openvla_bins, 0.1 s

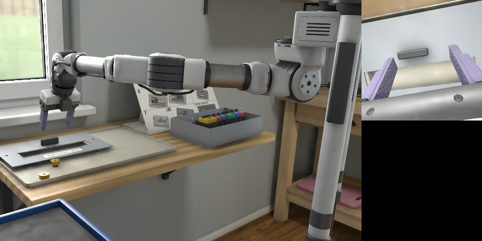R -403 10 1203, -31 81 49, 71 -15 69, 76. Base. Camera 407, 4 -97 -24

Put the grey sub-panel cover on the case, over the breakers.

124 129 126 127 131 128 176 128 128 128
